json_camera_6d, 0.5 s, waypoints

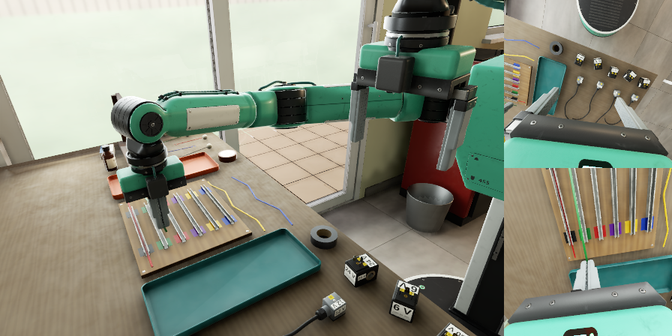R -178 104 628, 5 89 46, 87 -27 41, 1. L 188 -31 412, 5 88 46, 62 33 -71, 110. Camera 476, -5 -88 -46
{"right": {"position": [-0.178, 0.104, 0.628], "rotation": [-0.489, -0.378, 0.786, 0.871, -0.266, 0.414], "gripper": 0.001}, "left": {"position": [0.188, -0.031, 0.412], "rotation": [0.782, -0.325, 0.532, 0.621, 0.334, -0.709], "gripper": 0.110}}

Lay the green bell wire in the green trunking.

{"right": {"position": [-0.176, 0.156, 0.656], "rotation": [-0.489, -0.378, 0.786, 0.871, -0.266, 0.414], "gripper": 0.000}, "left": {"position": [0.188, -0.031, 0.412], "rotation": [0.782, -0.324, 0.533, 0.621, 0.335, -0.708], "gripper": 0.110}}
